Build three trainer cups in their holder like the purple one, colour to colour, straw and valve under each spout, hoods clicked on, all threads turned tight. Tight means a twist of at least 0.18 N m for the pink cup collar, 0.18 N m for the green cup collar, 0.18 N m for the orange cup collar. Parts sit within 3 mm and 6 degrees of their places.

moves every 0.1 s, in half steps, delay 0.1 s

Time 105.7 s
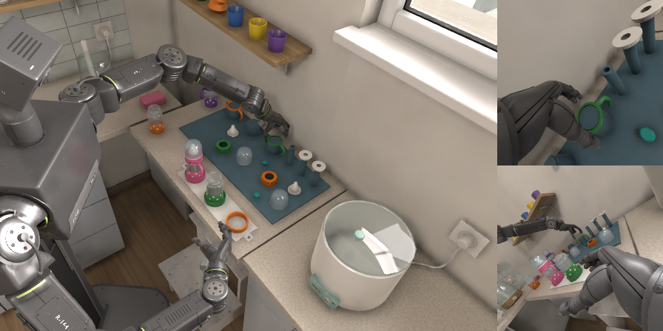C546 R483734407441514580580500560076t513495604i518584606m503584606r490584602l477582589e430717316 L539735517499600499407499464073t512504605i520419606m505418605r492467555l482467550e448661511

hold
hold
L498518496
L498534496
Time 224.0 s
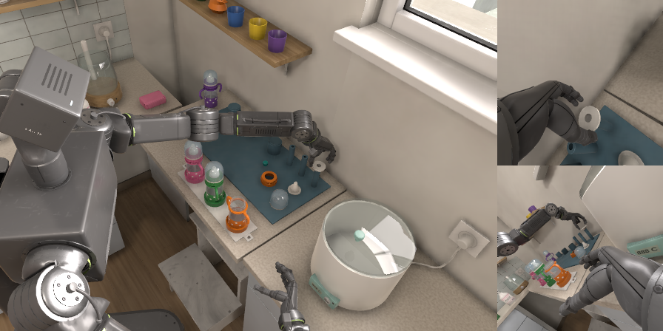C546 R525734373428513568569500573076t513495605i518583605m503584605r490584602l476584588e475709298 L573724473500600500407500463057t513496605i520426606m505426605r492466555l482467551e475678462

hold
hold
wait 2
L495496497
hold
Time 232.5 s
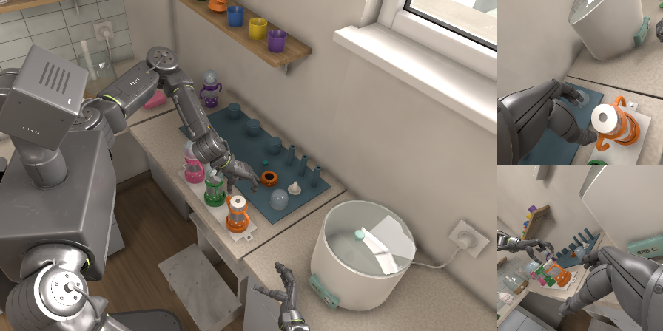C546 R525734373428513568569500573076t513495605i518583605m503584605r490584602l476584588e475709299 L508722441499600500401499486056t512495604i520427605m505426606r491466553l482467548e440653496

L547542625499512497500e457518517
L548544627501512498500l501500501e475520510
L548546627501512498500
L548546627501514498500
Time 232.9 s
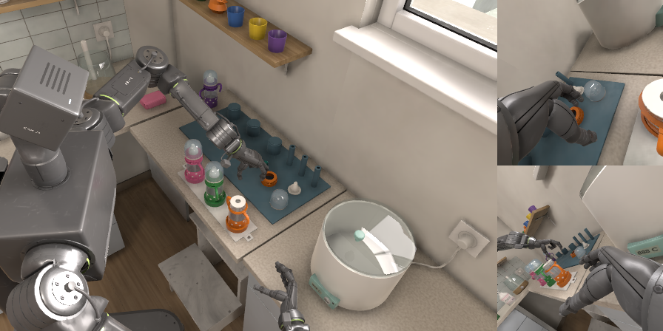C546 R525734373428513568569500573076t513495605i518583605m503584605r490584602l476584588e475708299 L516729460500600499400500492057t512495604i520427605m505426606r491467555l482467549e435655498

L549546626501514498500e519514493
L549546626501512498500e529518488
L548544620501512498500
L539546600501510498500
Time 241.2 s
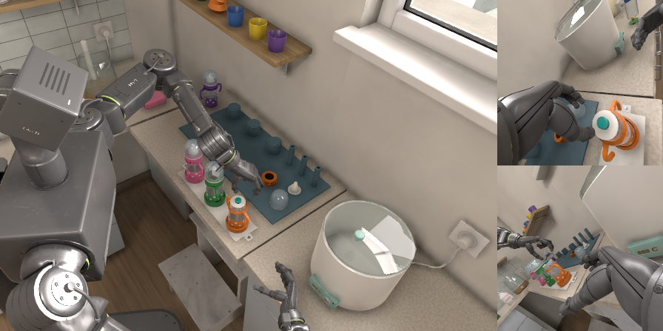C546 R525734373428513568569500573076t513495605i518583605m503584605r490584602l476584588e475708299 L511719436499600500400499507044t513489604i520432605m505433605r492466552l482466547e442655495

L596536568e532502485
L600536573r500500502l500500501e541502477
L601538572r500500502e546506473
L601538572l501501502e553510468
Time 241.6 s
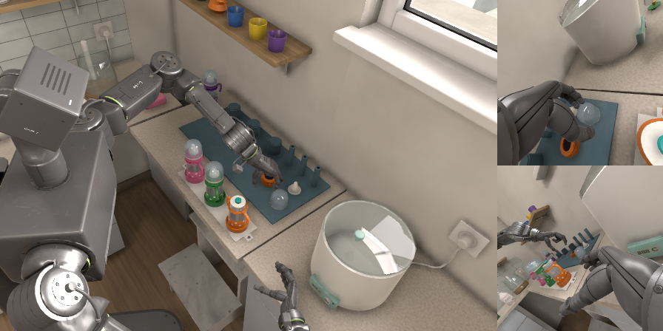C546 R525734373428513568569500573076t513495605i518583605m503584605r490584602l476584588e475709298 L528726448499600499400499507044t513489604i520433605m505433605r492466554l481466549e447655493

L601540572502498497500e556516463
L600538571e563522455
L593540566
L576542555
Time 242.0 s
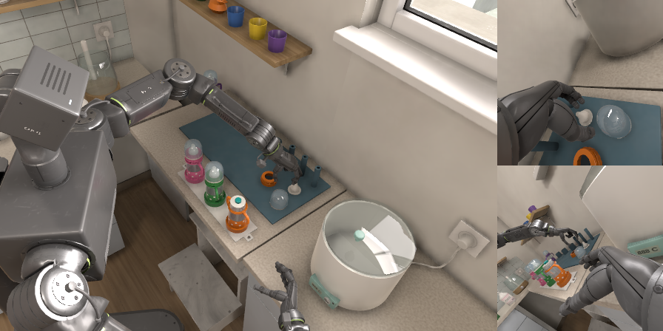C546 R525734373428513568569500573076t513495605i518583605m503584605r490584602l476584588e475708298 L545733460499600499400499507044t513489604i520433605m505433605r492466555l482467550e456657487

L557544540
L532532524
hold
hold
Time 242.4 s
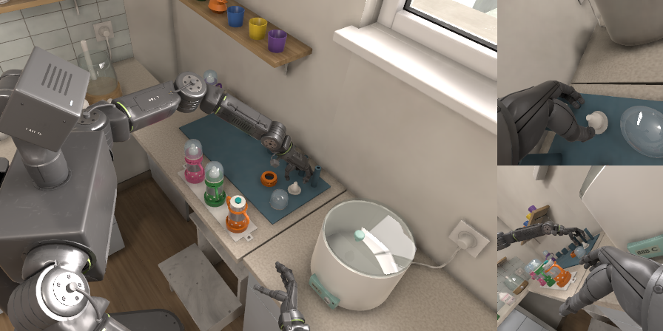C546 R525734373428513568569500573076t513495605i518583605m503584605r490584602l476584588e475709298 L555739467499600500400499506044t513489604i520433605m505433605r492466555l482467550e464664481

hold
hold
L497524498
L497548498
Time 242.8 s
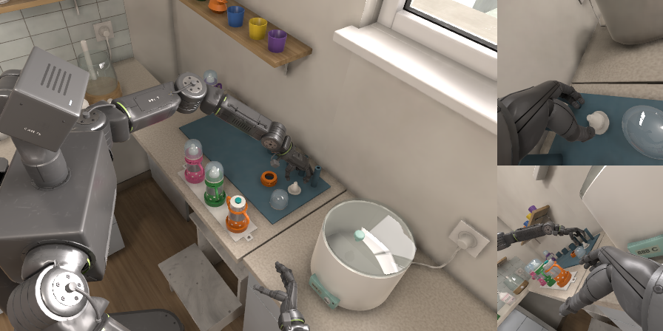C546 R525734373428513568569500573076t513495605i518583605m503584605r490584602l476584588e475709298 L555740467500600500400500506044t513489604i520433605m505433605r492466555l482467550e464664480

L497562498
L498556499
L498536499
hold
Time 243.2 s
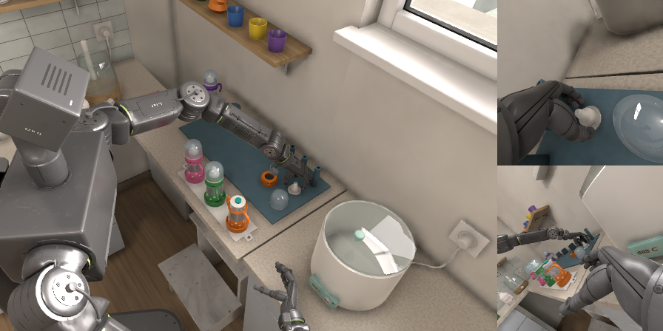C546 R525734373428513568569500573076t513495605i518583605m503584605r490584602l476584588e475709298 L555750467500600500400500506044t513489604i520433605m505433605r492466555l482467550e466670478

hold
L497498498
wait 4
L495496497
hold
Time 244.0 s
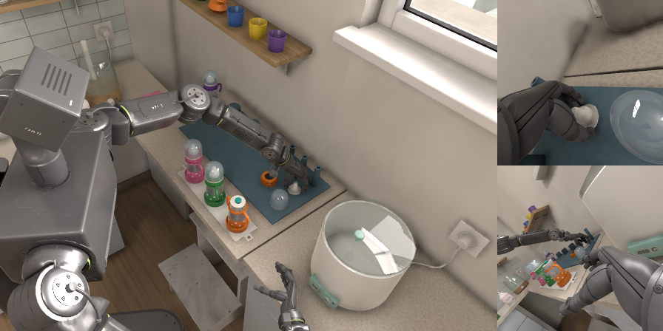C546 R525734373428513568569500573076t513495605i518583605m503584605r490584602l476584588e475709298 L555751467500600500400500506044t513489604i520433605m505433605r492466555l482467550e466671477

hold
hold
L497498498500498500500t500497500i500503500m500503500
Lt500492500i500508500m500508500
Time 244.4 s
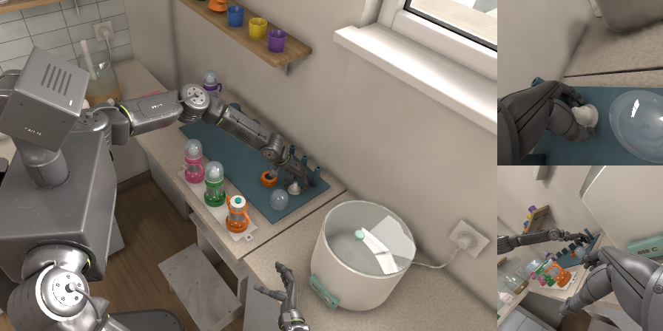C546 R525734373428513568569500573076t513495605i518583605m503584605r490584602l476584588e475709298 L555751467500600500400500506043t513489604i520433605m505433605r492466555l482467550e466671477

Lt500488500i500512500m500512500
Lt500489500i500512500m500512500
Lt500490500m500507500
L497494498t500498499i499500499m500501499
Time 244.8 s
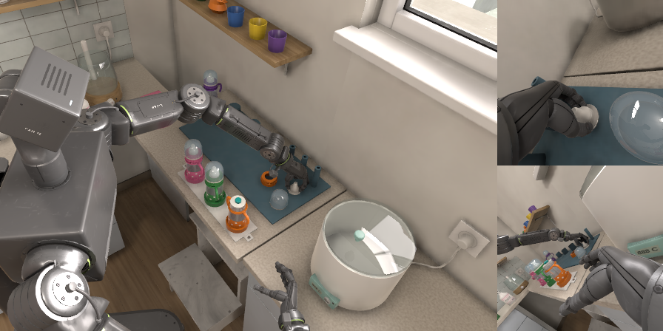C546 R525734373428513568569500573076t513495605i518583605m503584605r490584602l476584588e475709298 L555751467500600500400500505027t512482605i521443606m505442606r492466555l482467550e466671477

L493474496t501493498i499501499m500502498r500500499l500500499e502480504
L488450492t501488496i499504498m500505497r500500497l500500498
L473426482l501500498
L453418469t501488497i499506499m500507498l501500498
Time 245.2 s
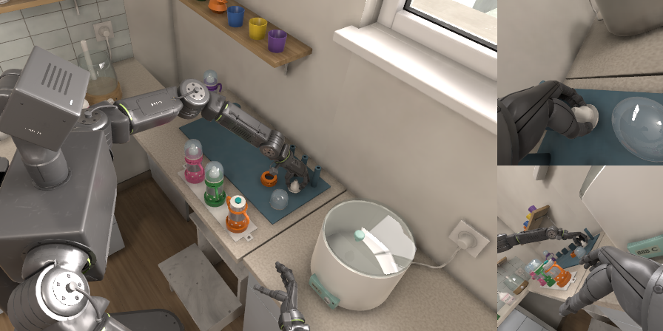C546 R525734373428513568569500573076t513495605i518583605m503584605r490584602l476584588e475709298 L554746467500600500400500505026t513480604i520442605m506442605r492466554l482467549e465668478

L429420451i499506499r500500498l501500498
L411428439r500500498
L402438431r500500498l500500498
L399444428
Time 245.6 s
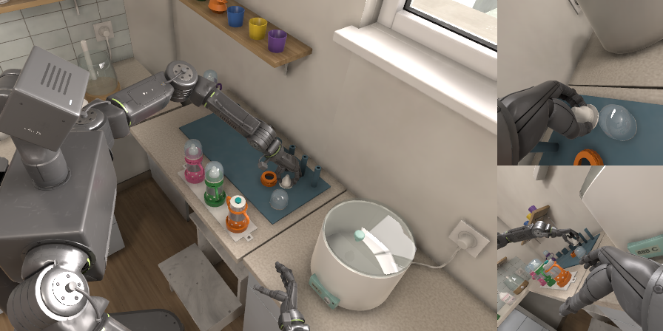C546 R525734373428513568569500573076t513495605i518583605m503584605r490584602l476584588e475708298 L543733459501600500400501505026t513480604i520443605m506442605r492466551l483467547e457659486

L397448427m499507498r500500498l500500498e451480530
L398448426e457480525
L395450426e462480521
L397450427r500499498l500499499
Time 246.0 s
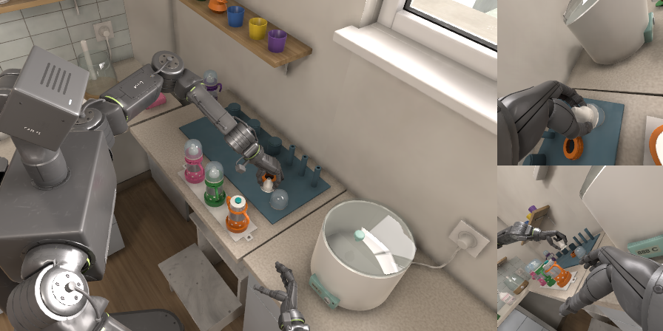C546 R525734373428513568569500573076t513495605i518583605m503584605r490584602l476584588e475708299 L526724446501600500400501505025t513480604i520443605m505442605r492466549l482467545e448655493

L402456431
L410466436
L425486446
L441502459r499499499l500499499
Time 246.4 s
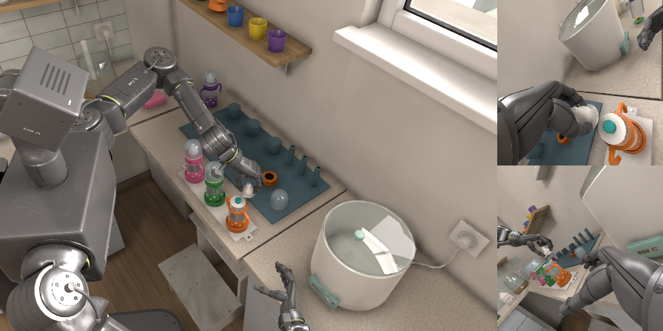C546 R525734373428513568569500573076t513495605i518583605m503584605r490584602l476584588e475709298 L510717435501600500400501505025t513480604i520443605m505442605r492465548l482466544e443653495

L464510474
hold
L493502496
hold
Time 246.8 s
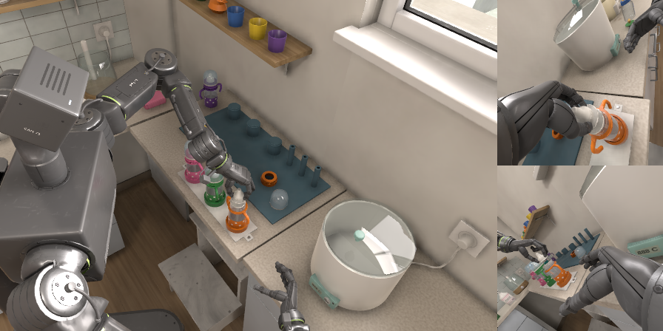C546 R525734373428513568569500573076t513495605i518583605m503584605r490584602l476584588e475709299 L504718430500600500400500505025t513480604i520443605m505442605r491465547l482465543e443654495

L496498499500502500500
L498498499
hold
L498500499
L498506499
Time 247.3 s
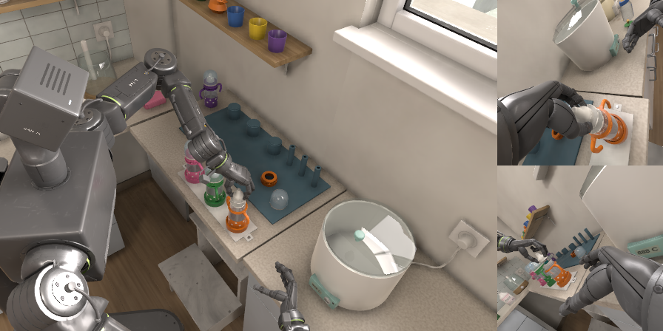C546 R525734373428513568569500573076t513495605i518583605m503584605r490584602l476584588e475709298 L504718430500600500400500506025t513480604i520443605m505442605r491465547l482465543e443654495

L499512502
L499522502
L497526501t500489498r500499500
L496520499
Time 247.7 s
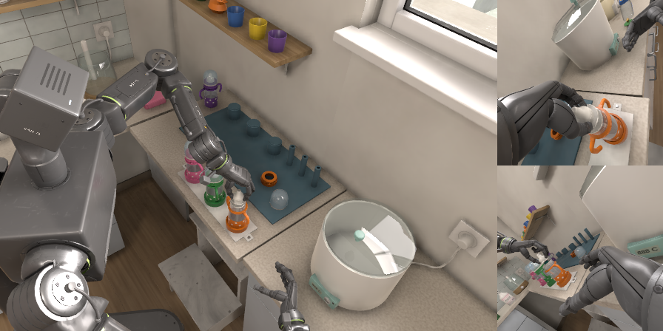C546 R525734373428513568569500573076t513495605i518583605m503584605r490584602l476584588e475709298 L504720431500600500400500506025t513480604i520443605m505442605r491465547l482465543e443655495

L497510498
hold
hold
hold
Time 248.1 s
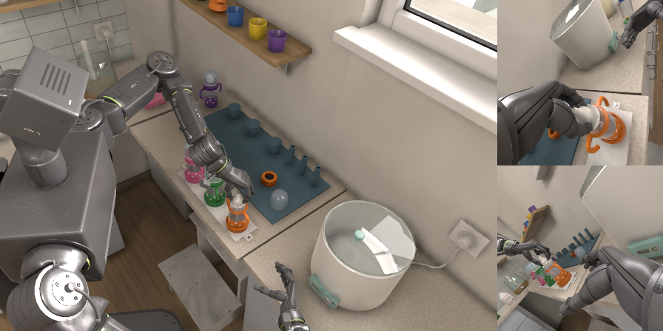C546 R525734373428513568569500573076t513495605i518583605m503584605r490584602l476584588e475709298 L504723431500600500400500506026t512481604i520443605m505443605r491464547l482465543e443656495

R500504529500504500500t500497499i500504500m500504500r500504500l500503499 Lt500494499i499503499m500503499
R501508560500508500500 L498500499500502500500t501500500i500500501m500501500
R502514599500512500500 Lt500501500i500499500m500499500
R501516623498516499500 Lt500501500i500498500m500498500
R495516635498516499500 Lt500502500i500497500m500497500
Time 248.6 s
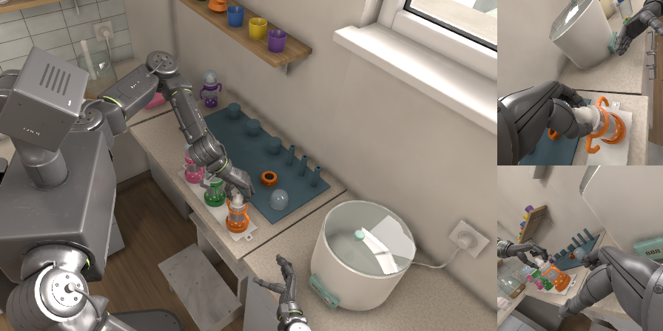C546 R525735381430513570571500570080t513492604i518587605m503587605r490588602l477585587e475710303 L504723431500600500400500507028t512483604i520443606m505442605r491464547l482465543e443656495

R486514634498516499500e498516573 L501498503t500503500i500496500m500497500
R472510618500512500500e493514558 L511490519t500508500i500489500m500490500r500502502l500500501
R464506594 L524484540t500512500i500481499m500484499r500501503l500502505
R469502558 L539496564t500516500i500480499m500482500r500502506e475490510
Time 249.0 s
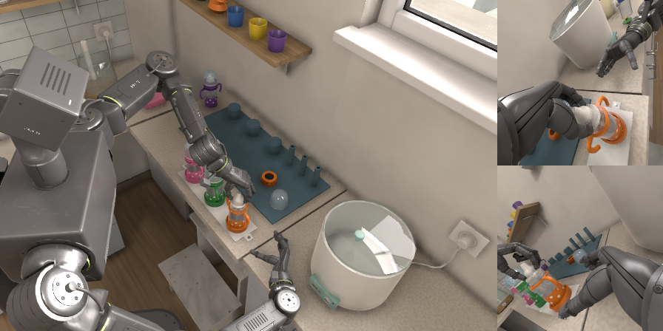C546 R524738404436514576577500564080t512492604i518587605m503588605r490588602l477585587e475713315 L505722432500600500400500507036t512486604i520438605m505438605r491464548l482465543e443656495

L550514581i500487500l500501502e477494509
L559536596i500495500r500500503l501500501
L565546605r500500502l501500501
R499498497 L568554612t501501500r500500502
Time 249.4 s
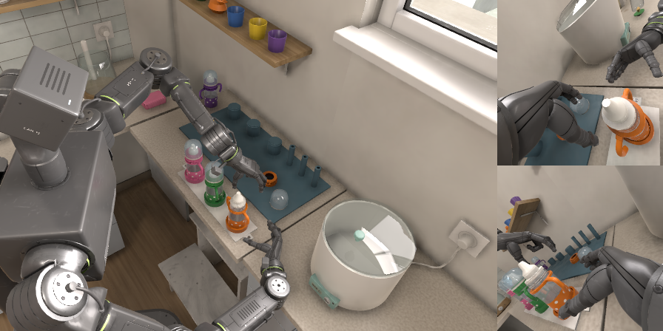C546 R520739412437514577577500563080t512492604i518587605m503588605r490588602l477585587e474715318 L513724444500600500400500507069t512501605i520419605m505420605r491466553l482467547e438655497

L568556612501498498500l500500501
L566556611l500500502
L563554604e544508481
L554554589501498498500
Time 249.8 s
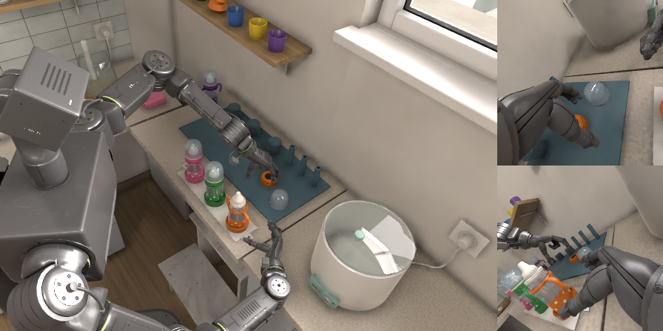C546 R520739412437514577578500563080t512492604i518587605m503588605r490588602l477585587e474715318 L524734464499600499400499507070t513502605i520420605m505420605r492466555l482467549e440657496

L541554565
L522538539
L509520515
hold
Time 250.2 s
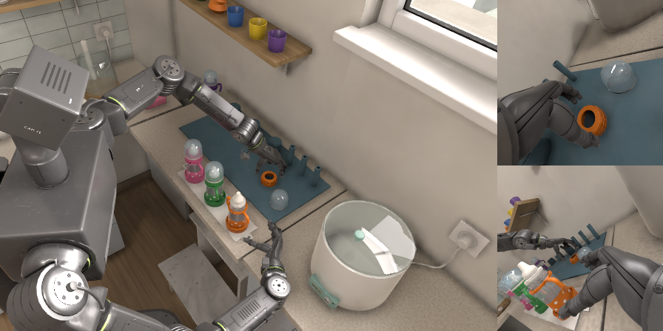C546 R520739412437514577578500563080t512492604i518587605m503588605r490588602l477585587e473714318 L532743477500600499400500506070t513502605i520420605m505420605r492466555l482467550e447659493

hold
hold
hold
hold
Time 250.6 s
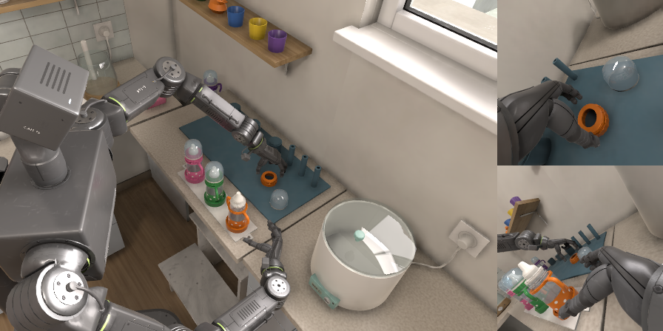C546 R520739412437514577577500563080t512492604i518587605m503588605r490588602l477585587e473714318 L533744478500600500400500506070t513502605i520420605m505420605r492466555l482467550e447660493

hold
L498500496
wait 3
R480498520 L497524498
R460498543 L497546498
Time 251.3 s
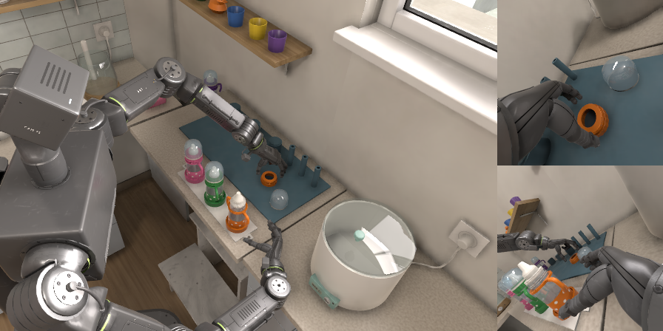C546 R520739412437514577577500563080t512492604i518587605m503588605r490588602l477585587e473714318 L533744477500600500400500506070t513502605i520420605m505420605r492466555l482467550e447660493

R439498570 L497546498
R430500581
R433498576
R446498560
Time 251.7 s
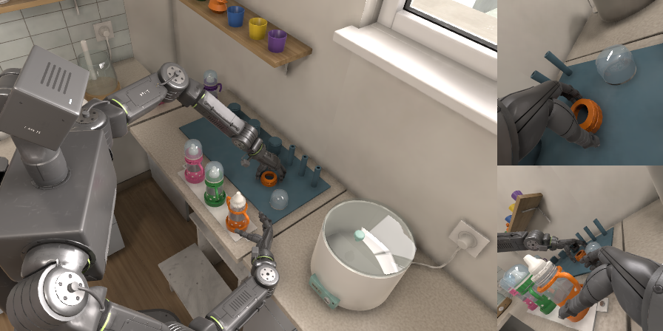C546 R512739421437514577577500563080t512492604i518587605m503588605r490588602l477585587e470717322 L532751478500600500400500506070t513502605i520420605m505420605r492466555l482467550e449663491

R466498537 L498498496
hold
hold
hold
